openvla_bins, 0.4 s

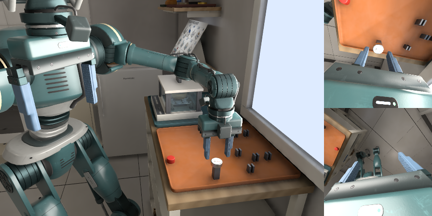R -164 0 404, 2 92 40, -49 36 -79, 110. L 162 132 698, 3 91 42, 99 -9 11, 52. Base. Camera 501, -2 -92 -40

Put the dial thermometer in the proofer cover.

128 128 128 128 128 128 255 129 145 136 130 128 127 119 128 128 128
